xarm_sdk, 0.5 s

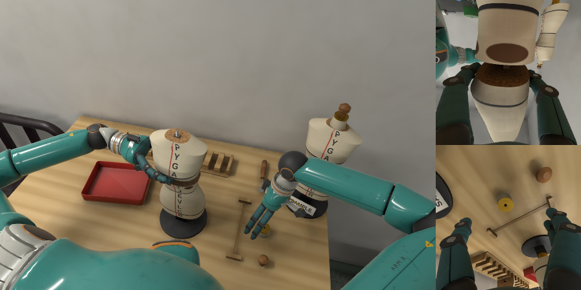R 416 -144 91, 0 13 -99, -92 39 5, 126, tips 0 -74 146, 12 71 147, -12 71 147. L 382 112 267, -4 -100 0, 100 -4 1, 87, tips 0 40 154, 12 -55 151, -12 -74 147. Base. Camera -83 -126 834, 69 19 -70, 31 -95 5
right.set_servo_cartesian([415.6, -144.2, 90.8, 177.1, 6.6, -113.4])
right.set_gripper_position(850)
right.move_thumb(0.0, -73.9, 145.8)
right.move_index(11.5, 71.1, 147.0)
right.move_middle(-11.5, 71.3, 147.0)
left.set_servo_cartesian([381.9, 112.1, 266.5, 63.3, 89.4, -28.7])
left.set_gripper_position(589)
left.move_thumb(0.0, 40.1, 154.5)
left.move_index(11.5, -54.8, 151.4)
left.move_middle(-11.5, -74.1, 146.5)
base.move(0.0, 0.0, 0.0)

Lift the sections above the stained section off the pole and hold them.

right.set_servo_cartesian([406.9, -121.9, 139.5, 156.2, 6.3, -166.1])
right.move_thumb(0.0, -74.9, 145.8)
right.move_index(11.5, 74.1, 146.5)
right.move_middle(-11.5, 74.3, 146.5)
left.set_servo_cartesian([383.3, 112.3, 285.5, 55.2, 89.4, -36.8])
left.set_gripper_position(489)
left.move_thumb(0.0, 27.8, 154.1)
left.move_index(11.5, -37.5, 152.1)
